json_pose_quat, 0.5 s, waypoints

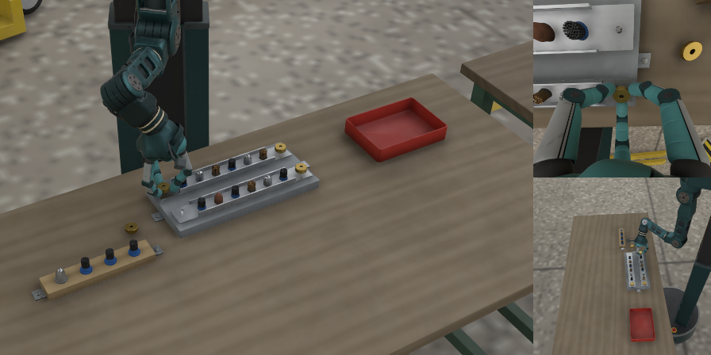R 335 8 44, 0 0 -100, -9 -100 0, 24, tips 0 -20 153, 17 10 152, -17 10 153. Base. Camera 1784 60 1229, -77 9 -63, 8 100 4
{"arm": {"position": [0.335, 0.008, 0.044], "rotation": [0.002, -0.999, 0.044, 0.000], "gripper": 0.024, "thumb": [0.000, -0.020, 0.153], "index": [0.017, 0.010, 0.152], "middle": [-0.017, 0.010, 0.153]}, "base": [0.000, 0.000, 0.000]}

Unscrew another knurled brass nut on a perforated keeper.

{"arm": {"position": [0.334, 0.008, 0.043], "rotation": [-0.002, -0.844, 0.537, 0.004], "gripper": 0.030, "thumb": [0.000, -0.022, 0.152], "index": [0.019, 0.011, 0.152], "middle": [-0.022, 0.012, 0.152]}}
